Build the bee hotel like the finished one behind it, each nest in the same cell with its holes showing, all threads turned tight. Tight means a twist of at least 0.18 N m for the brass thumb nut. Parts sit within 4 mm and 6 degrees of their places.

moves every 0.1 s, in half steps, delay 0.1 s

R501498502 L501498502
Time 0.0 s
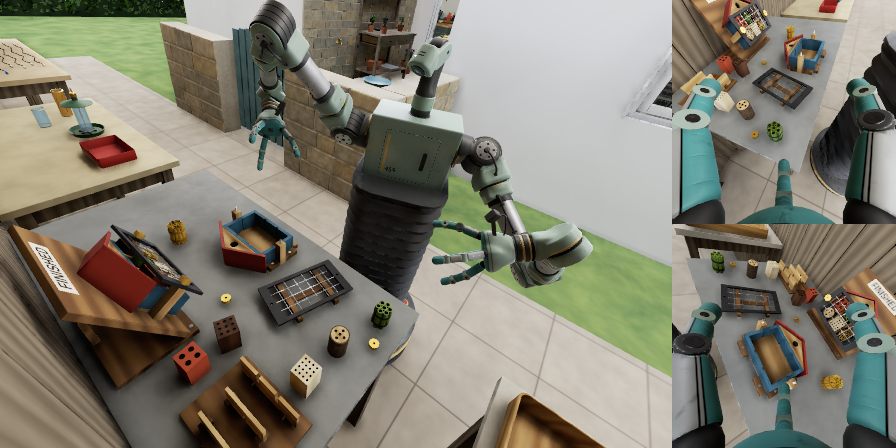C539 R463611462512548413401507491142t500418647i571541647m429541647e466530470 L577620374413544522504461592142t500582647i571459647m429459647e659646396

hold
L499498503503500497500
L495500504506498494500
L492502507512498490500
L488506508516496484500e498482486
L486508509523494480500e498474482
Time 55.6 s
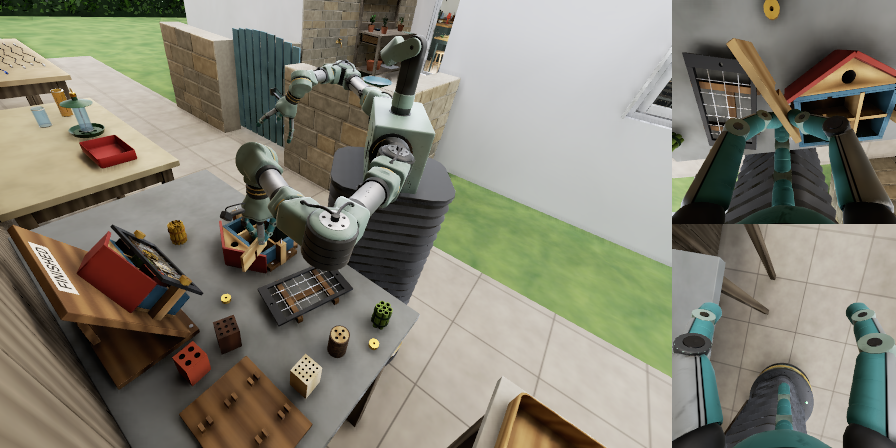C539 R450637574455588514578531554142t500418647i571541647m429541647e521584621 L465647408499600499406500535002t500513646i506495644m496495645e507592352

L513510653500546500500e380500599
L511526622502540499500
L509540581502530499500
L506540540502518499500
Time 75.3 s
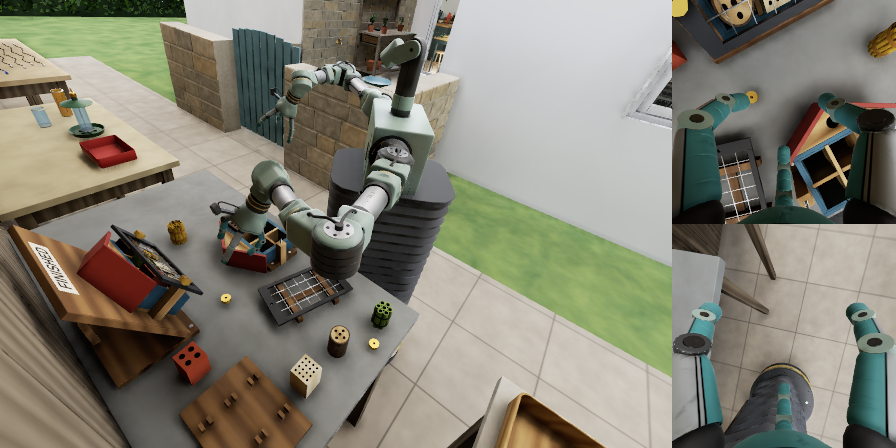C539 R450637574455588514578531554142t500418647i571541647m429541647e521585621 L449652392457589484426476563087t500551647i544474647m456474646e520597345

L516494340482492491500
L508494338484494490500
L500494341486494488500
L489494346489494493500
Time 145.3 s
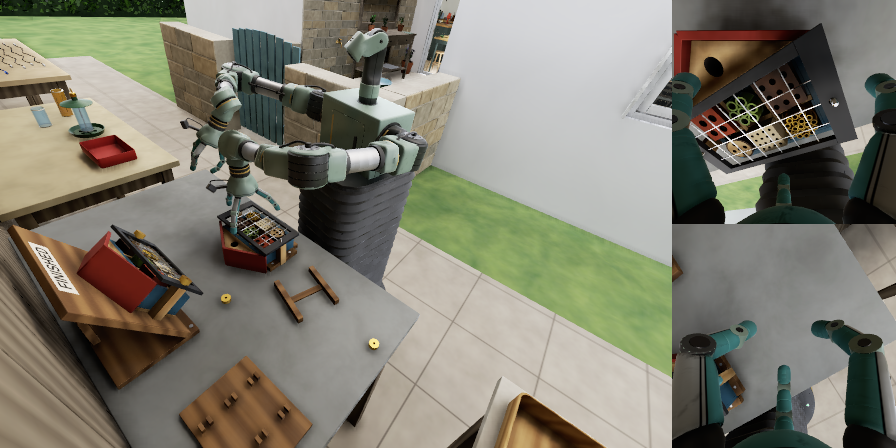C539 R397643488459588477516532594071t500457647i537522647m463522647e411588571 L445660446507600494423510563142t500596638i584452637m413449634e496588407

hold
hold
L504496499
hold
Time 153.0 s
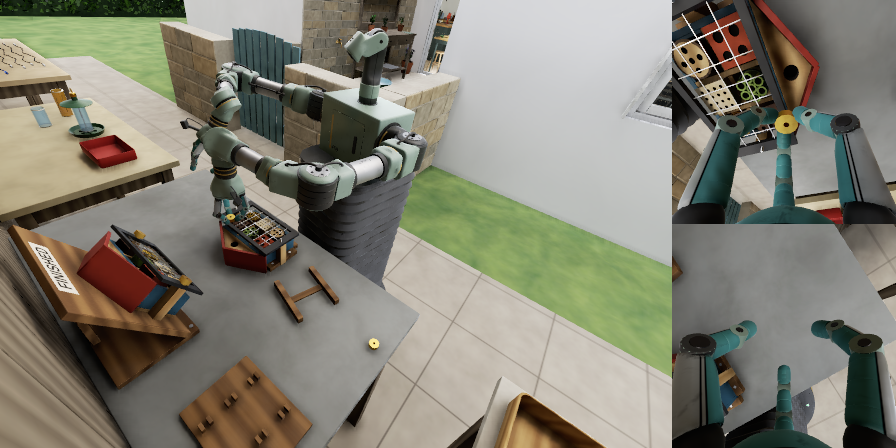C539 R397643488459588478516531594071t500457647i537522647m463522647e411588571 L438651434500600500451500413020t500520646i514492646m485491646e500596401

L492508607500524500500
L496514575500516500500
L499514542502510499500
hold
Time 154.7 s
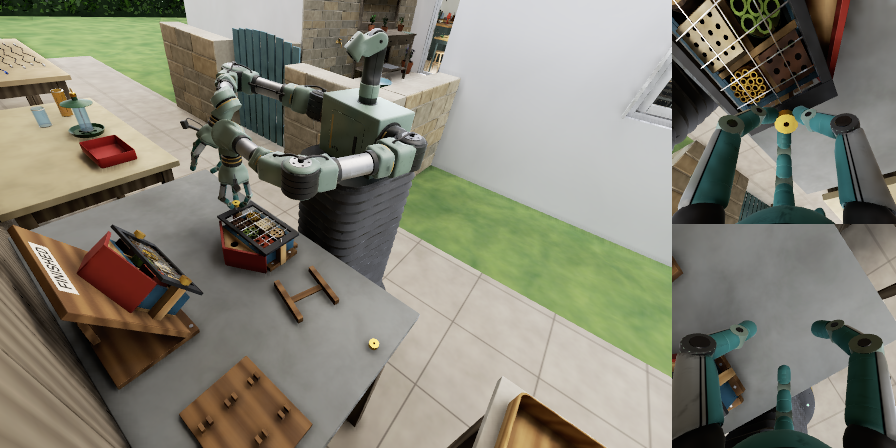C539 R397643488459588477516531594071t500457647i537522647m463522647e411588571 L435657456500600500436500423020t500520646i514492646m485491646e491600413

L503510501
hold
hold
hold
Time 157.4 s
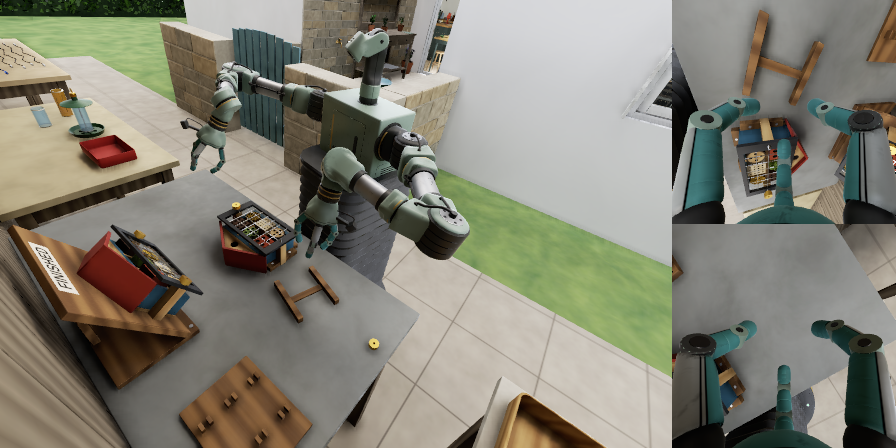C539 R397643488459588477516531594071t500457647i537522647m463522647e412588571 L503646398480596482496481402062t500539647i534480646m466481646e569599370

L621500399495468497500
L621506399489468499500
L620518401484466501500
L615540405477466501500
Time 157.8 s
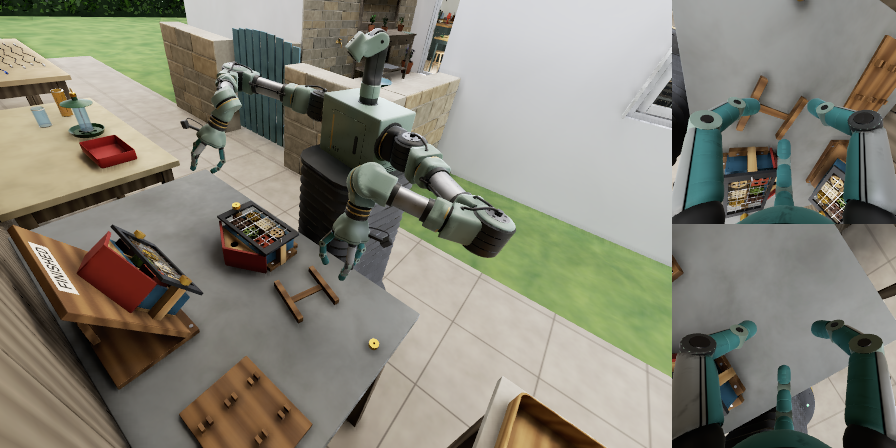C539 R397643488458588477516532594071t500457647i537522647m463522647e412588571 L523646381485596476514478403062t500539647i534480646m466481646e595599374

L606562412475466502500
L595580422478468503500
L583586432483472505500
L569578445487478506500
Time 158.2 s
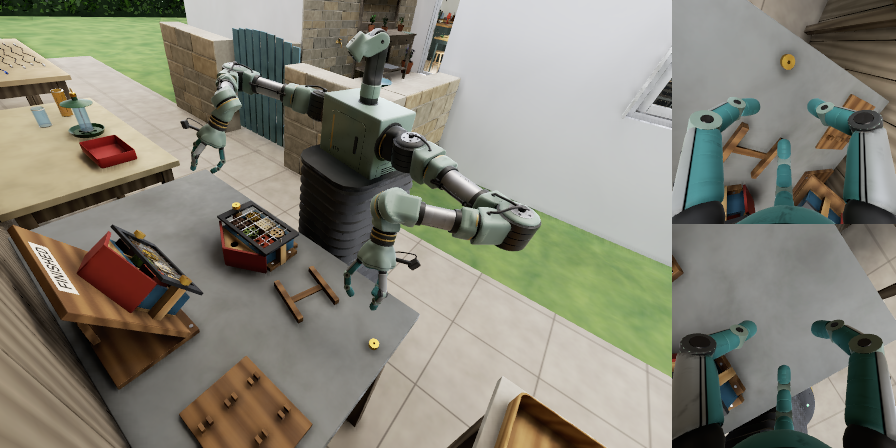C539 R397643488458588478516531594071t500457647i537522647m463522647e411588571 L540657367490592462532467411062t500539647i534480646m466481646e614600382

L554562458492482507500
L533538477
L518516490497494503500
hold
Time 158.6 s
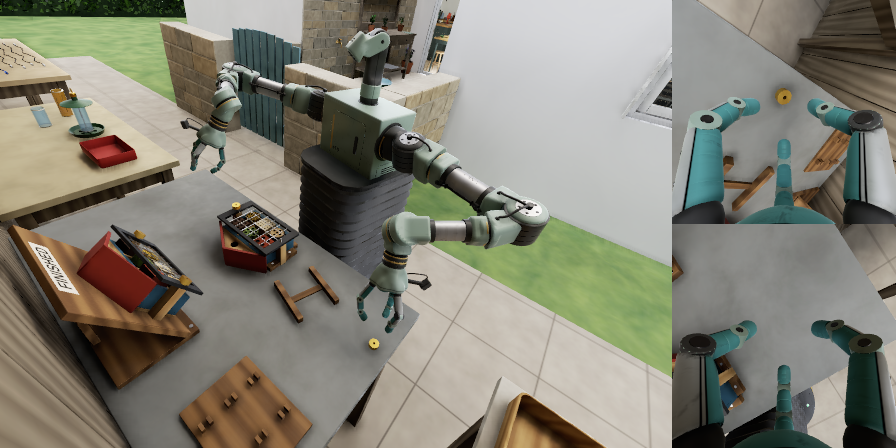C539 R397643488458588478516531594071t500457647i537522647m463522647e411588571 L548667360491590458541464416062t500539647i534480646m466481646e622600388

hold
hold
L501498502
hold
L498498501
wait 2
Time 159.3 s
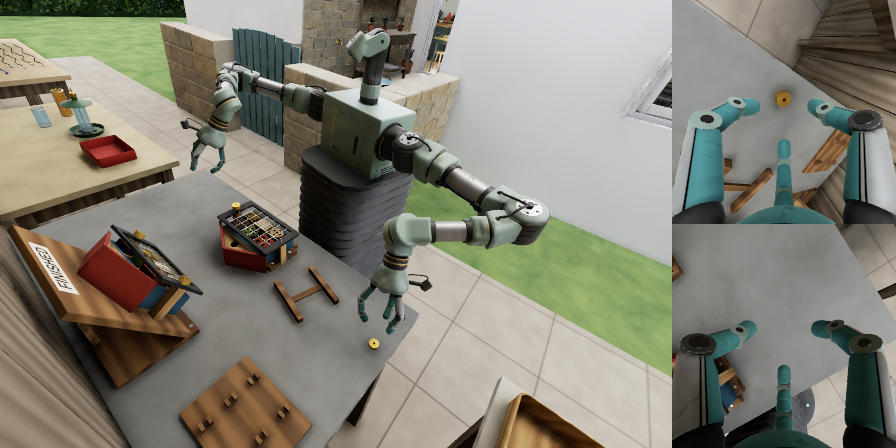C539 R397643488458588478516531594071t500457647i537522647m463522647e411588571 L549667359491590457542464417062t500539647i534480646m466481646e623599388

L499498503
hold
hold
L499510490517500495500t500495500i496502500m504502500
L495524477535500491500
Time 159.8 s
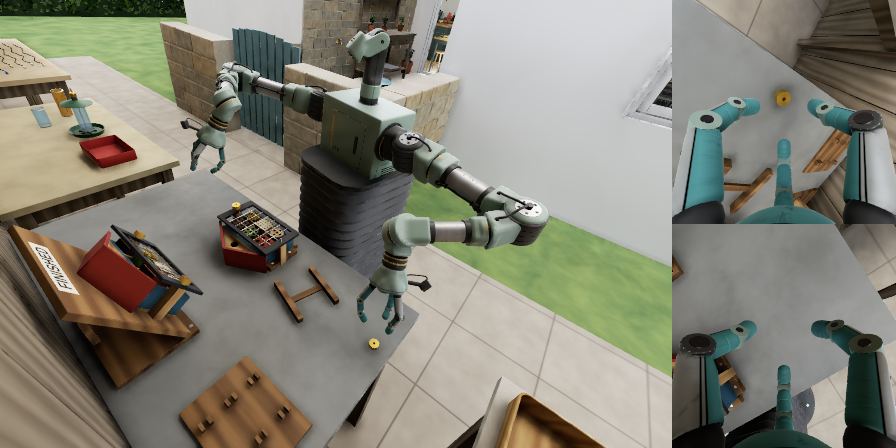C539 R397643488458588478516531594071t500457647i537522647m463522647e411588571 L548667359491590457542464417061t500539647i534480646m466481646e622600388

L492534463549500489500t500495500i496503500
L489540459555500489500t500495500i496503500m504502500
L491544465553500489500t500495500i496502500
L493548473548500491500t500495500i496502500m503502500
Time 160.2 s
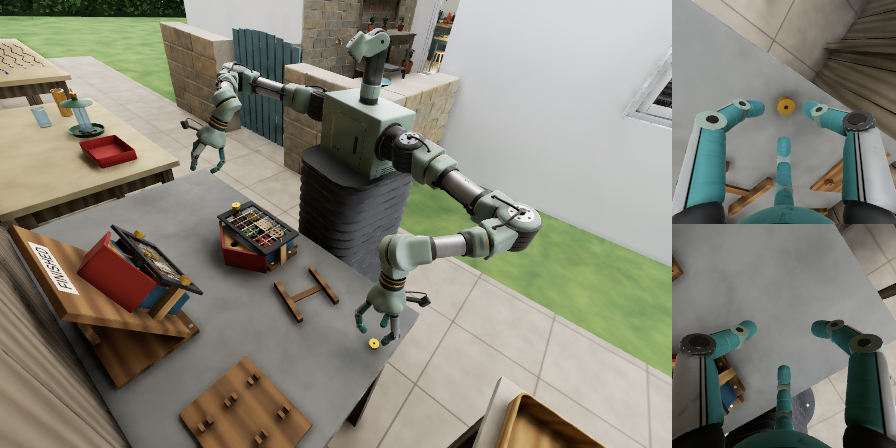C539 R397643488458588478516531594071t500457647i537522647m463522647e411588571 L547673354497598482540485410049t500531647i529484646m471483646e617602384

L497548484532500494500t500495500i496502500m503502500e455514477
L498544494t500495500i496502500m503502500
L500528500t500495500i496502500m503502500
L501514504t500495500i496502500m503502500
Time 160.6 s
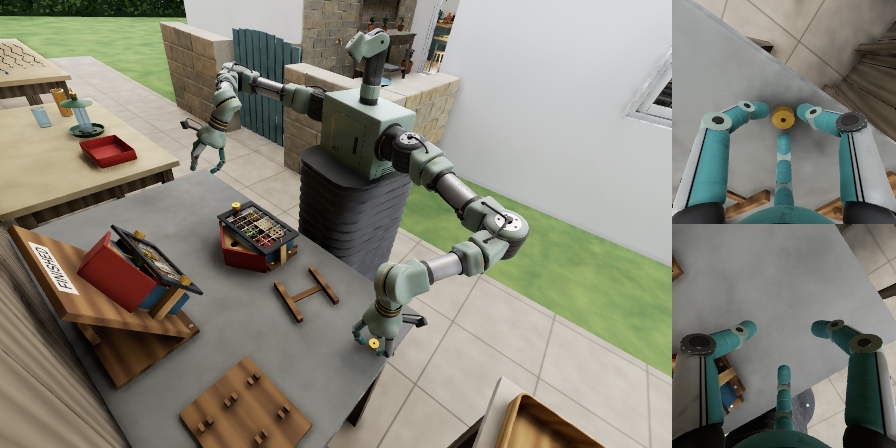C539 R397643488458588478516531594071t500457647i537522647m463522647e411588571 L546681352500600500540500408039t500525647i524486646m475485646e609604380

Lt500495500i496502500m503502500
Lt500495500i496502500m503502500
Lt500495500i496502500m503502500
Lt500495500i496503500m503502500
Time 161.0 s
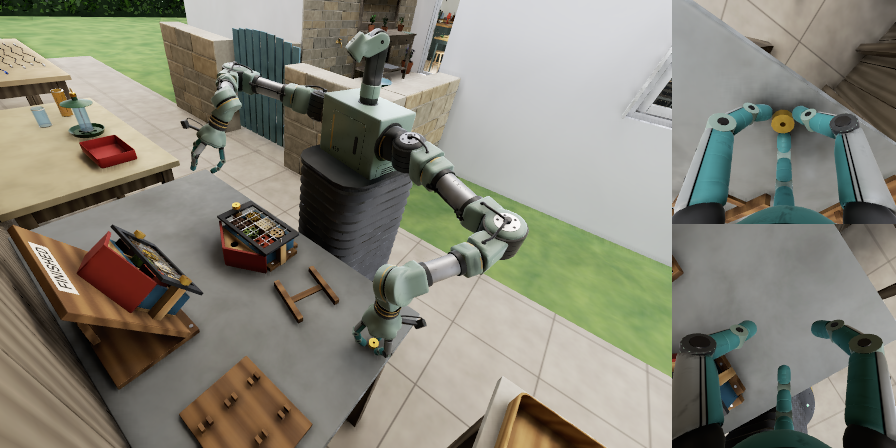C539 R397643488458588478516531594071t500457647i537522647m463522647e411588571 L547683352500600500540500408028t500519647i519488646m479488646e609605380

Lt500495500i496503500m503502501
Lt500495500i496503500m503502501
Lt500499500i500501500m504502500
Lt500496498i496503498m504502498
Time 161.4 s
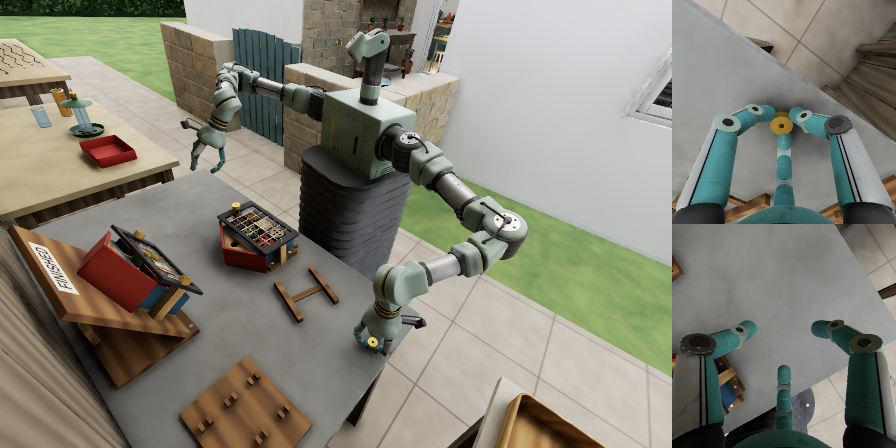C539 R397643488458588478516531594071t500457647i537522647m463522647e411589571 L547682352500600500540500408023t500515647i517490647m481489647e609605380

Lt500492496i489506495m510505495
Lt500487493i483509491m515509492
L501498502t500487493m516509491
L501494502
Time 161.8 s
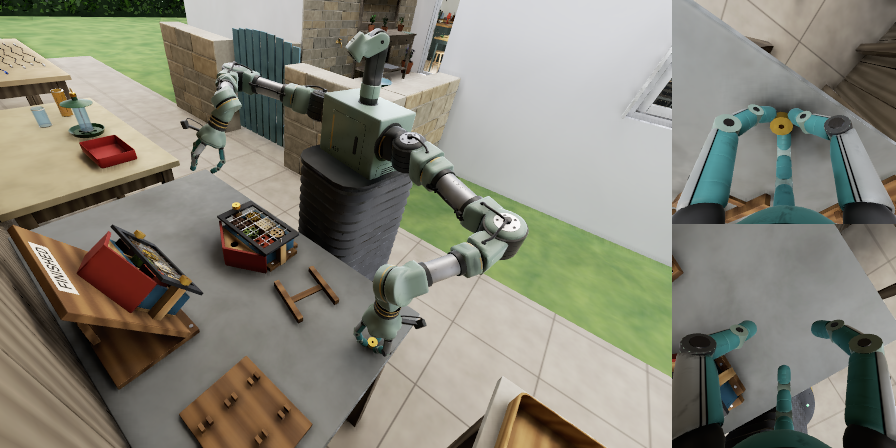C539 R397643488458588478516531594071t500457647i537522647m463522647e411589571 L546683352500600500540500408020t500514646i516491646m482490646e609605380

L501476502t500488494
L501448502
L483422518500498500500
L455412550500494500500
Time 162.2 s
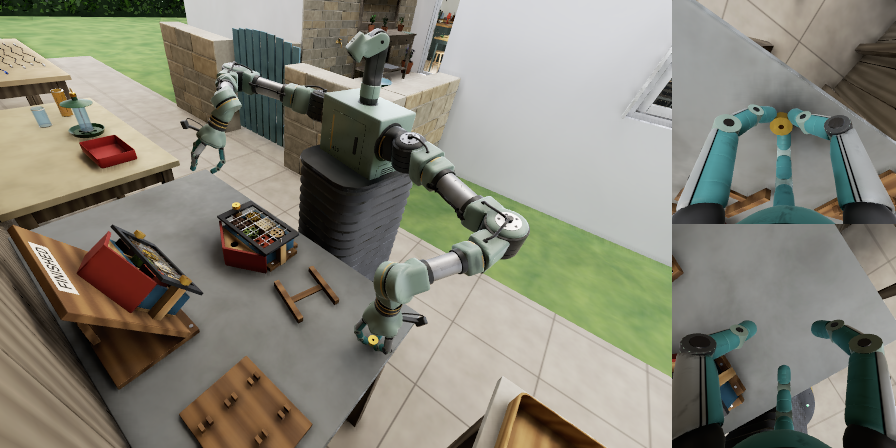C539 R397643488458588478516531594071t500457647i537522647m463522647e411589571 L546678352500600500540500408019t500514646i516491646m482489646e609604380

L422418584500490500500
L399436605500486500500
L388452617500486500500
L383462621500486500500
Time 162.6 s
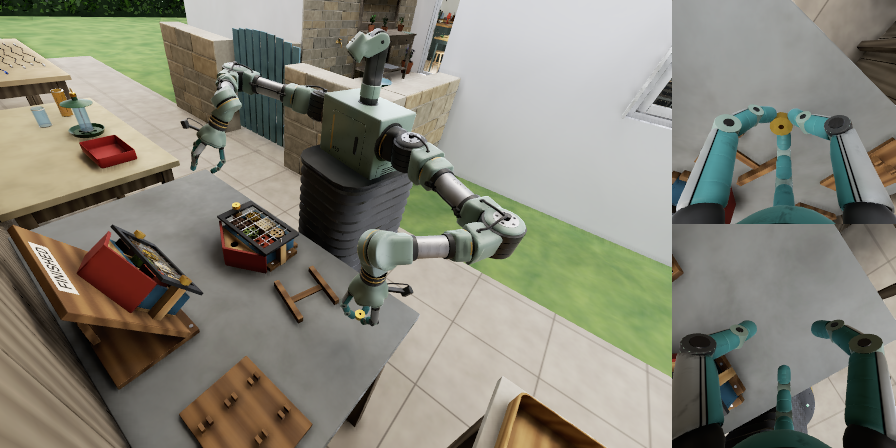C539 R397643488458588478516531594071t500457647i537522647m463522647e411588571 L534666364500600500545500411019t500514646i516491646m482489646e605602378

L384466623502486499500
L384468623503486501500
L384468623503486501500
L383468621501486502500e343504489
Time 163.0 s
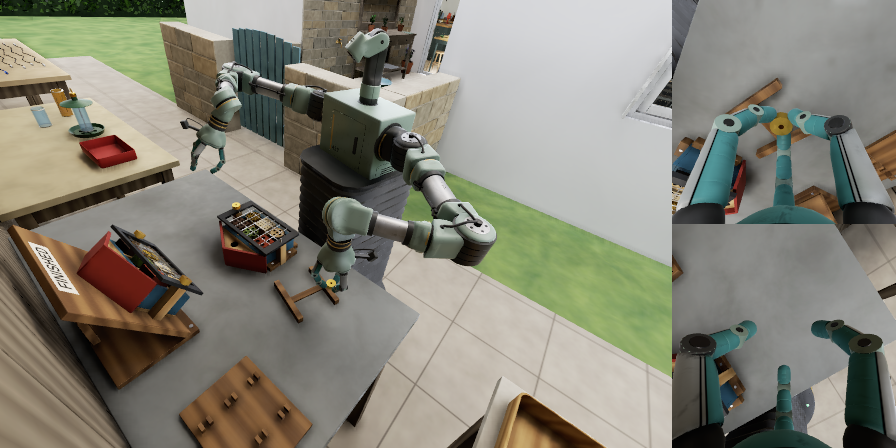C539 R397643488458588478516531594071t500457647i537522647m463522647e411588571 L514661383500600500552500415019t500514646i516491646m482489646e587604372

L384466623500486500500e336496498
L386466622500484500500e328498513
L387468620500486500500i483508491m515510491e329500525
L391470614501486502500e338500537
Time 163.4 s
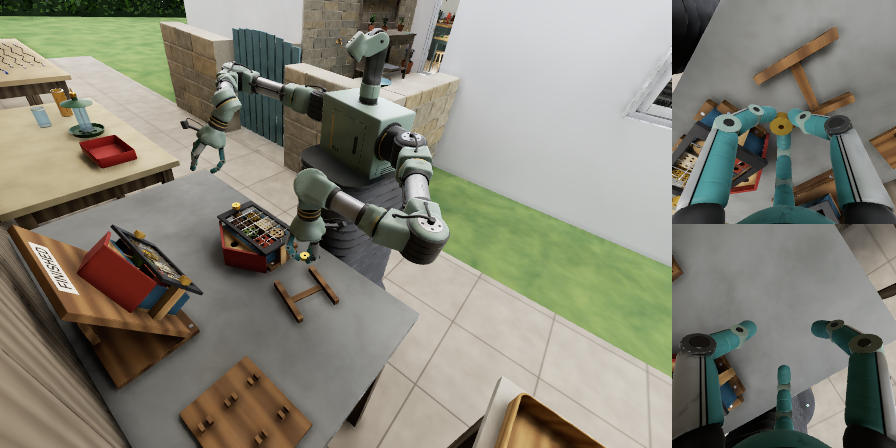C539 R397643488458588478516531594071t500457647i537522647m463522647e411588571 L493656405500600500560500420019t500514646i516491646m482490646e554604372

L407480599501488502500
L432494576
L457502549500494500500
L477504526
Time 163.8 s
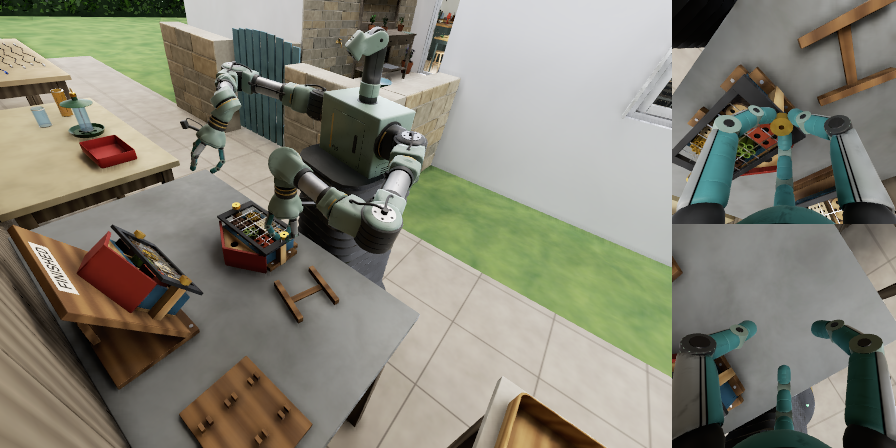C539 R397643489459588478516531594071t500457647i537522647m463522647e411588571 L480654418500600500564500423019t500514646i515490646m481490646e537604376

L491502511t500489495i485509492m517508492
hold
L503500501501500502500
hold
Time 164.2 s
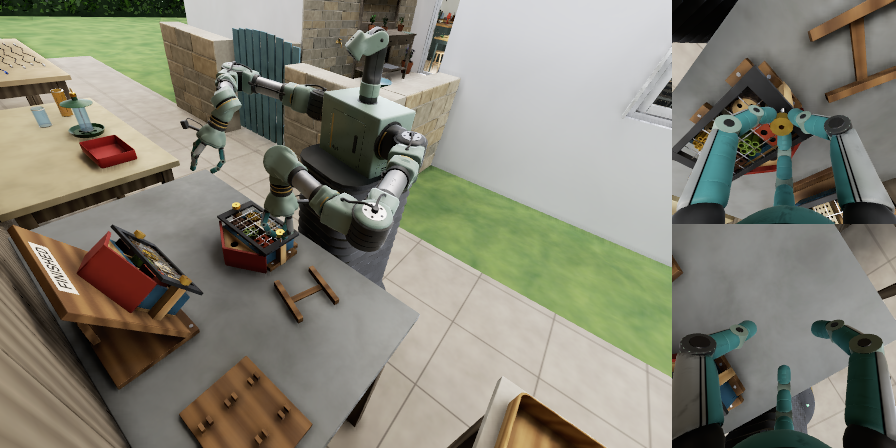C539 R397643488459588478516531594071t500457647i537522647m463522647e411588571 L477654420500600500565499424019t500514646i515491646m481490646e532605378

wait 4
L504496499
L506496498
hold
hold
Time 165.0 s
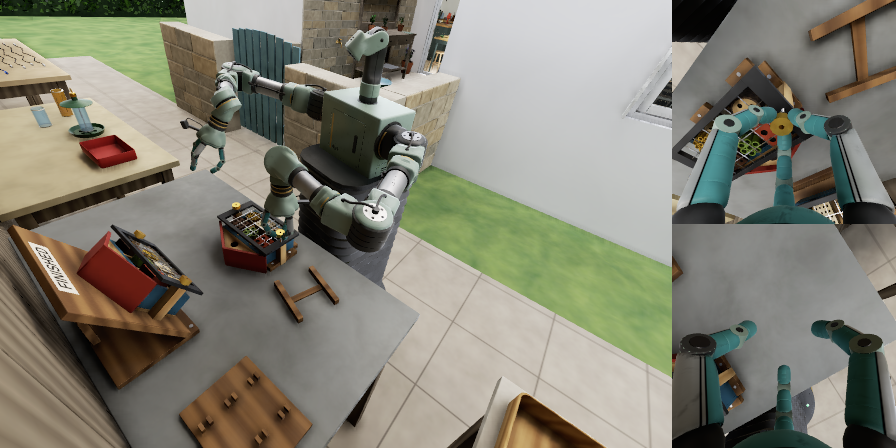C539 R397643488459588478516531594071t500457647i537522647m463522647e411588571 L477654420500600500565500424019t500514646i515491646m481490646e533605378

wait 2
L503500501
L504506501
L504510501
L506512498
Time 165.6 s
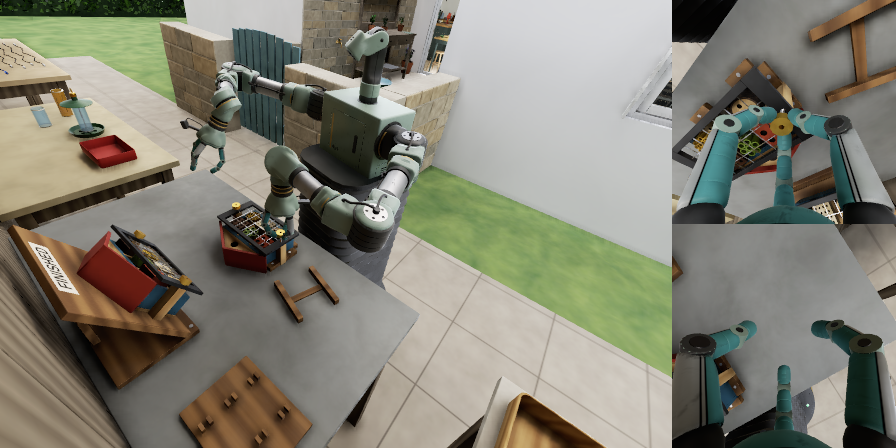C539 R397643488459588477516531594071t500457647i537522647m463522647e411588571 L478655420500600500565500424019t500514646i515491646m481490646e533606378

L504510499
L504510499
L502510499
L502510499
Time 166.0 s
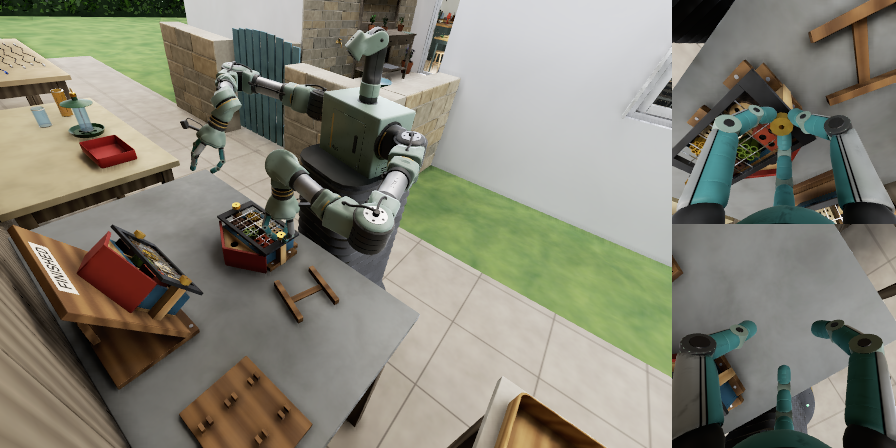C539 R397643488459588478516531594071t500457647i537522647m463522647e411588571 L478657420500600500565500424019t500514646i515491646m481490646e533607378

L503510501
L503508501
hold
L504502501502500499500
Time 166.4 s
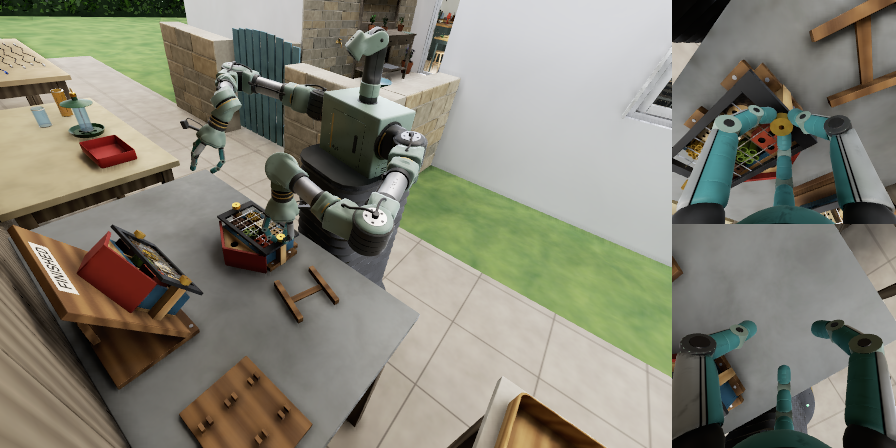C539 R397643488459588478516531594071t500457647i537522647m463522647e411588571 L478659420500600500565500424019t500514646i515490646m481490646e534608378

hold
hold
L502498499500500500500
hold
hold
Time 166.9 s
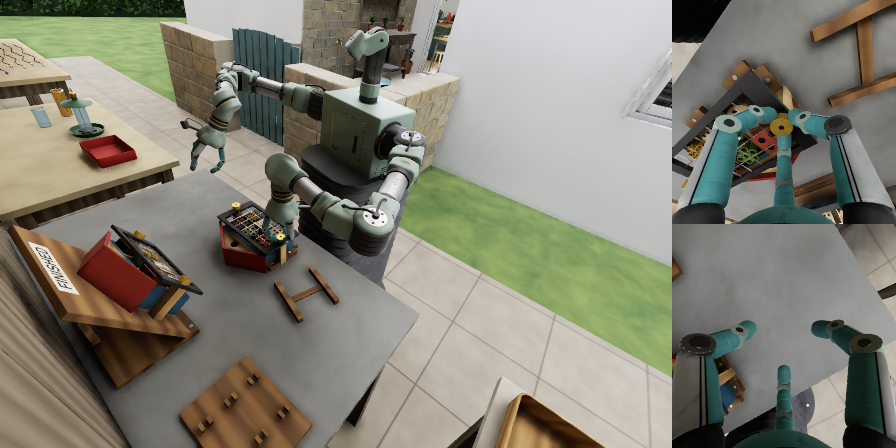C539 R397643488459588477516531594071t500457647i537522647m463522647e411588571 L478659420500600500565500424019t500514646i515490646m481490646e534609378

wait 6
R513498489511480501500t500506500i495497500m505497500 Lt500493497i490506495m512505495
R523500480522460503500t500510500i491495500 Lt500498499i498502499m503501499
R531500473531442505500t500505500i496497500 Lt500501500i501499500m499500500
R535502470531436505500t500505500i495497500m505497500 Lt500502500i502499500m498499500
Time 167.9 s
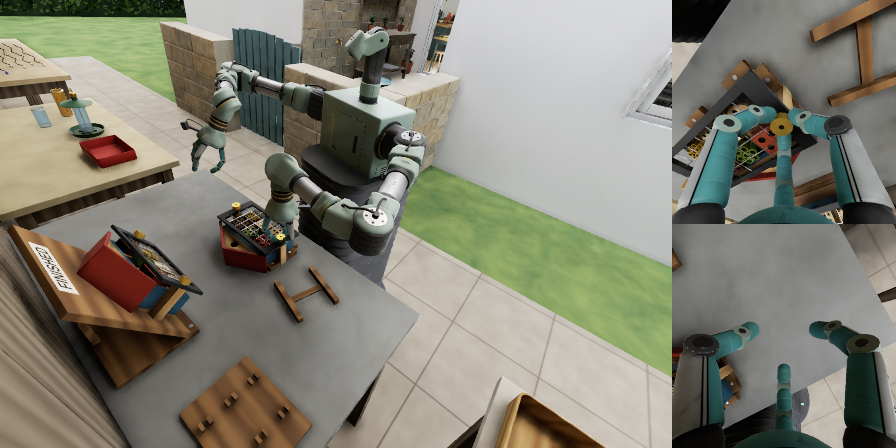C539 R398643487460589478508527596062t500462647i534519647m466520647e411587570 L478659420500600500565500424020t500514646i516490646m481490646e534608378

R537502470531434505500t500502499i498499499m503498499 Lt500503500i502498500m497498500
R535502470529434505500t500507498i491495497m508495497 Lt500507500i504498500m495497500
R535502470527434506500t500502499i497498499m503498499 L503498501500494500500t500511500i507496500m494496500
R535502470525432507500t500507499i491495498m509495498 L503500503500488500500i505498500m497498500
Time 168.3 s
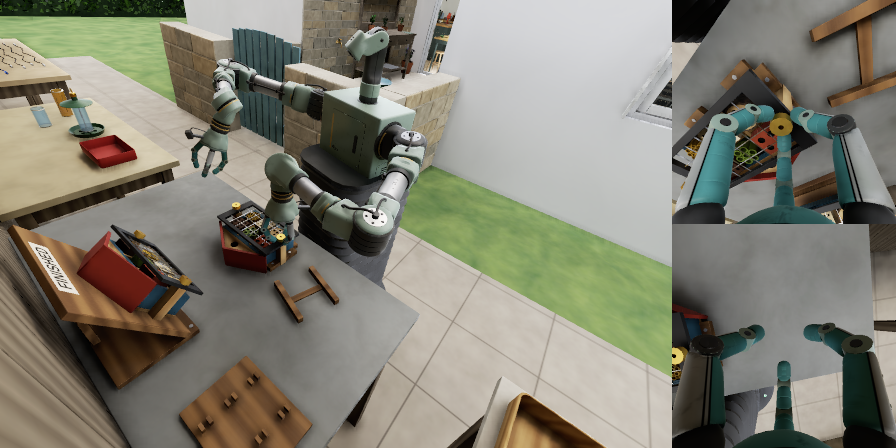C539 R403644483465591480472510596050t500467646i528516646m471517646e410584563 L478659420500600500565500424028t500518646i519488646m478488646e534608378

R537502470522432510500t500498501i503502501m498501501 L503498503500478500500m501500500
R537502471520430510500 L501498504500470500500m502501500
R537502471519432513500i505503502 L499494503500462500500
R537502471517432514500m498501501 L499494503500458500500
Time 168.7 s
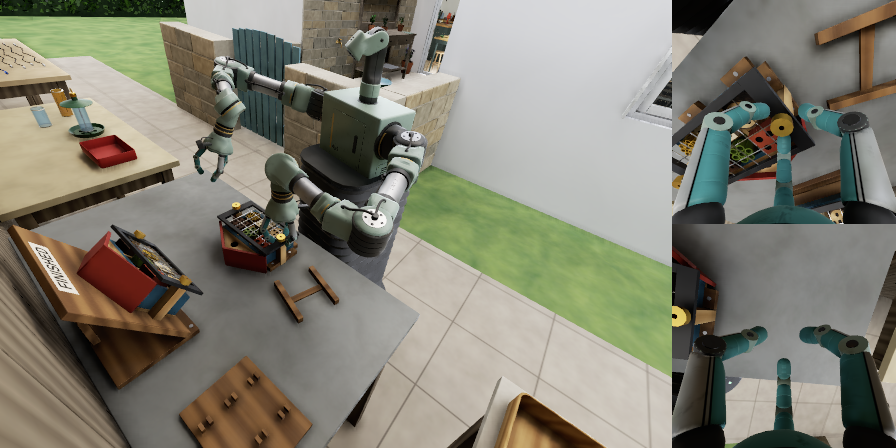C539 R409645478468592480438496578046t500469646i526515645m473515646e409581557 L478659420500600500572500431039t500527646i524486646m476486646e533609378

R537502471517432514500 L499494503500456500500
R537502471517430514500 L501498502500454500500
R535502470520432510500 L503498501500456500500
R535502470523432507500 L503498501500462500500
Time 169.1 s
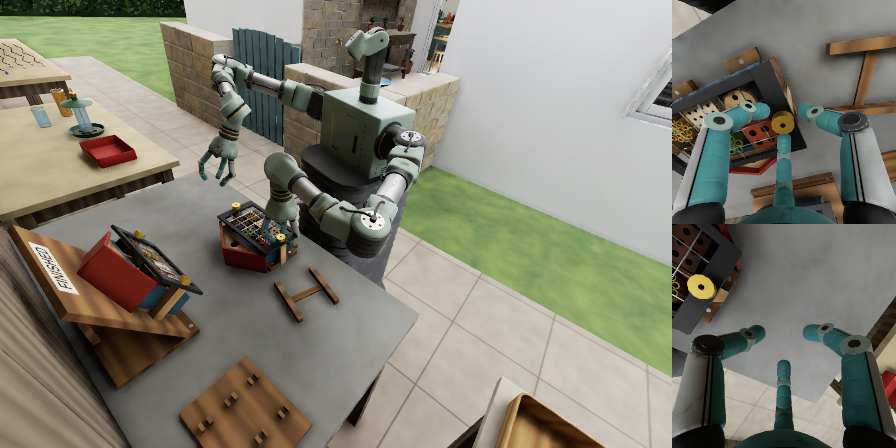C539 R415645473469592476414483548050t500467646i529517647m471516647e409578552 L477659421500600500587500450039t500527646i524486646m476487646e532611379

R533502471528434502500 L503496501500474500500
R533502471529434499500 L503498501
R533502471529434497500e508472441
R533502471528434495500
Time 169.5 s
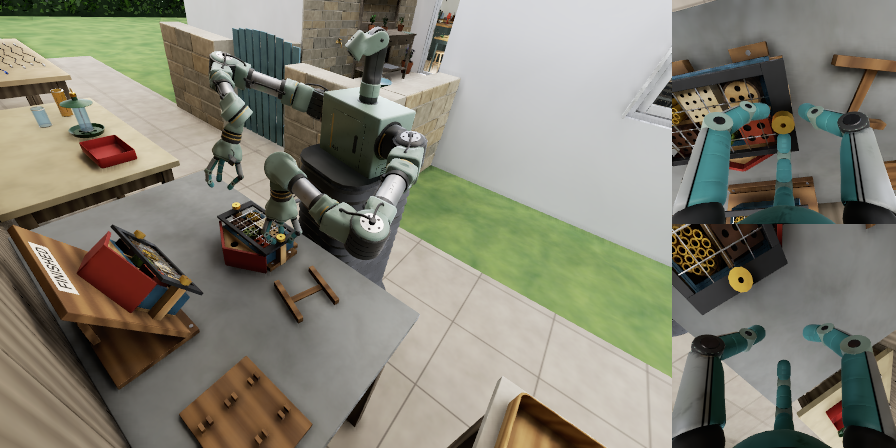C539 R420646468475595479403477510050t500467646i529517647m471516647e410575544 L477659421500600500594500466038t500527646i524486646m476487646e532613379

R533500471527432493500
R533502471527432492500
R533500471524432490500
R533502471522432491500
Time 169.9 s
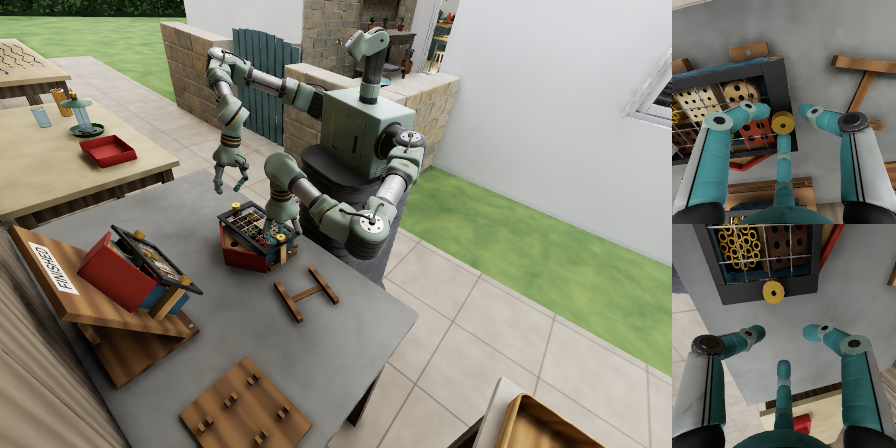C539 R425647463485598487407481470050t500467646i529517647m471516647e412570535 L477659421500600500594500466038t500527646i524486646m476487646e532613379

R533502471520432490500
R533502471517430488500
R533502471515430487500
R531502473511432488500
